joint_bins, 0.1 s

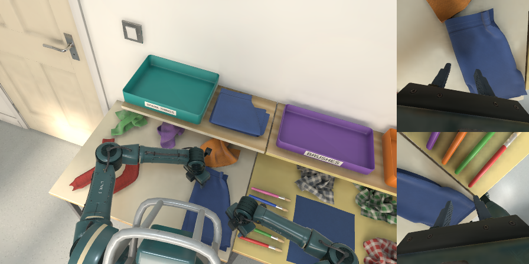R joints 84 45 -94 124 -99 85 -65, 358 -144 79, 1 1 -100, -58 -81 -1, 49. L joints 90 25 -98 92 86 -76 40, 493 62 87, 10 -6 -99, -47 -88 1, 55. Torso joints 285. Base. Camera -55 -56 1167, 59 15 -80, 33 -94 7

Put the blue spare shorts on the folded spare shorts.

127 127 130 124 130 127 138 122 127 130 129 131 128 129 115 137 128 128 128 128
